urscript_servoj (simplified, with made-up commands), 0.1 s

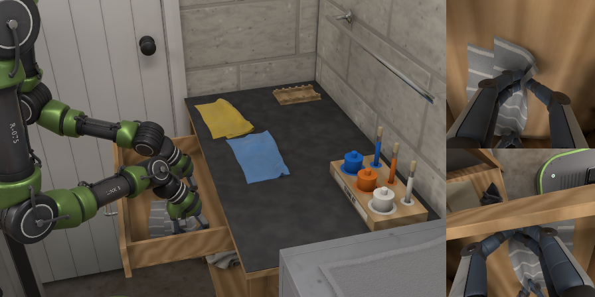R joints -38 -12 93 -33 -54 -122, 378 -52 707, 0 0 -100, -99 11 0, 0, tips 0 -19 142, 12 -7 143, -12 -7 143. L joints -23 -17 97 -22 -45 -145, 387 124 708, 0 0 -100, 100 3 0, 0, tips 0 11 146, 12 -3 147, -12 -2 147. Torso joints 658. Base. Camera 277 -1118 1649, 17 83 -53, 97 -22 -5
right: servoj([-0.6594, -0.2170, 1.6182, -0.5815, -0.9444, -2.1364])
right: rq_move(255)
right: set_thumb([0.000, -0.019, 0.142])
right: set_index([0.012, -0.007, 0.143])
right: set_middle([-0.012, -0.007, 0.143])
left: servoj([-0.3966, -0.2961, 1.6857, -0.3873, -0.7782, -2.5225])
left: rq_move(255)
left: set_thumb([0.000, 0.011, 0.146])
left: set_index([0.012, -0.003, 0.147])
left: set_middle([-0.012, -0.002, 0.147])
set_torso([0.658])
set_base([0.000, 0.000, 0.0000])

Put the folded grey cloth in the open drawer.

right: servoj([-0.6605, -0.2164, 1.6126, -0.5861, -0.9408, -2.1305])
right: set_thumb([0.000, -0.004, 0.137])
right: set_index([0.012, -0.010, 0.140])
right: set_middle([-0.012, -0.010, 0.139])
left: servoj([-0.3977, -0.2961, 1.6834, -0.3905, -0.7757, -2.5191])
left: set_thumb([0.000, -0.009, 0.135])
left: set_index([0.012, 0.010, 0.140])
left: set_middle([-0.012, 0.012, 0.139])
set_base([0.000, 0.000, -0.0002])
